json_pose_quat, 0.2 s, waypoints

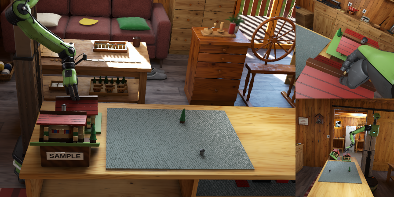R 226 -554 153, 22 -8 -97, -4 -100 8, 9, tips 14 36 124, 23 59 125, 6 61 125, -11 43 56. Base. Camera 371 -2121 1036, 11 87 -49, 99 -8 8
{"arm": {"position": [0.226, -0.554, 0.153], "rotation": [0.040, 0.993, -0.014, 0.109], "gripper": 0.009, "thumb": [0.014, 0.036, 0.124], "index": [0.023, 0.059, 0.125], "middle": [0.006, 0.061, 0.125], "ring": [-0.011, 0.043, 0.056]}, "base": [0.000, 0.000, 0.000]}

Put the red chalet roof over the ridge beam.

{"arm": {"position": [0.226, -0.554, 0.148], "rotation": [0.034, 0.993, -0.016, 0.111], "gripper": 0.000, "thumb": [0.017, 0.052, 0.118], "index": [0.021, 0.047, 0.120], "middle": [0.006, 0.056, 0.123]}}
